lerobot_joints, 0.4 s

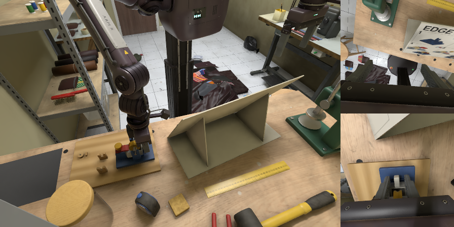R joints -47 127 5 104 -39 14 49, 415 -424 936, 0 1 -100, 98 -19 0, 32. L joints 134 29 -119 105 -76 35 160, 463 128 1184, 0 0 -100, 0 -100 0, 110. Torso joints 821. Base. Camera 799 -479 1466, -65 28 -71, 44 89 -6
{"right_j1.pos": -46.5, "right_j2.pos": 126.9, "right_j3.pos": 4.7, "right_j4.pos": 104.2, "right_j5.pos": -38.6, "right_j6.pos": 13.7, "right_j7.pos": 49.5, "right_grip.pos": 29, "left_j1.pos": 134.2, "left_j2.pos": 29.2, "left_j3.pos": -118.9, "left_j4.pos": 104.9, "left_j5.pos": -75.6, "left_j6.pos": 35.0, "left_j7.pos": 160.4, "left_grip.pos": 100, "t1.pos": 820.6, "forward.pos": 0.0, "left.pos": 0.0, "turn_left.pos": 0.0}

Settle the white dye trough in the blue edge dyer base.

{"right_j1.pos": -47.3, "right_j2.pos": 127.0, "right_j3.pos": 5.0, "right_j4.pos": 104.0, "right_j5.pos": -38.2, "right_j6.pos": 13.2, "right_j7.pos": 49.6, "right_grip.pos": 0, "left_j1.pos": 134.2, "left_j2.pos": 29.2, "left_j3.pos": -118.9, "left_j4.pos": 104.9, "left_j5.pos": -75.6, "left_j6.pos": 35.0, "left_j7.pos": 160.4, "left_grip.pos": 100, "t1.pos": 820.6, "forward.pos": -0.1, "left.pos": 0.2, "turn_left.pos": 0.0}
